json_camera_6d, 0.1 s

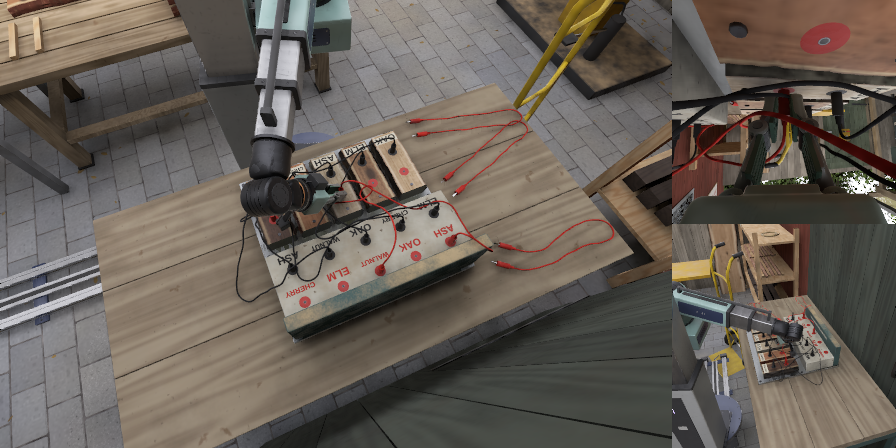R 2 -74 810, 57 -11 82, -61 -72 33, 12. Base. Camera 1606, -1 -41 -91
{"arm": {"position": [0.002, -0.074, 0.810], "rotation": [-0.551, 0.685, 0.476, -0.613, -0.720, 0.325], "gripper": 0.012}, "base": [0.000, 0.000, 0.000]}

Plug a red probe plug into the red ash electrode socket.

{"arm": {"position": [0.002, -0.074, 0.808], "rotation": [-0.552, 0.685, 0.476, -0.613, -0.720, 0.325], "gripper": 0.030}, "base": [0.000, 0.000, 0.000]}
